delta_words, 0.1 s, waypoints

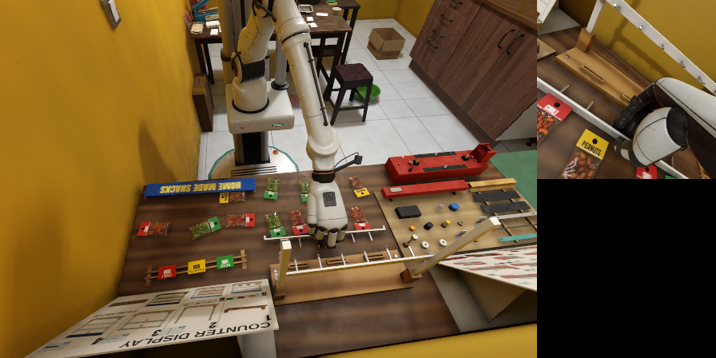R 191 716 331, 0 100 -7, 11 -7 -99, 20, tips 21 46 177, 34 88 178, 9 87 178, -14 57 94, -30 55 85. Base. Camera 743, 1 79 61, 100 -1 0

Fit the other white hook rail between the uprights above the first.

R down 3 tipaway 0 open 1i500500500m500500500r500500500l500500500 B500500500
